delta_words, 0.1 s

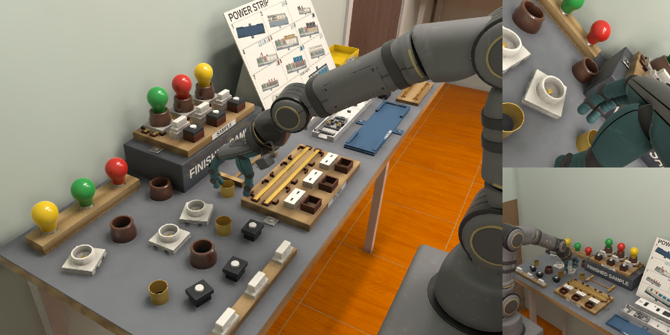R -35 516 730, -3 100 2, -87 -4 49, 47, tips 13 9 105, 20 69 105, 5 69 105. Base. Camera 578, 0 54 84, 100 0 0

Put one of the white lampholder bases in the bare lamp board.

R left 59 down 2 near 47 tipnear 1 ccw 1 tipright 1 open 1t500501499i500499500m500500500 B500500500
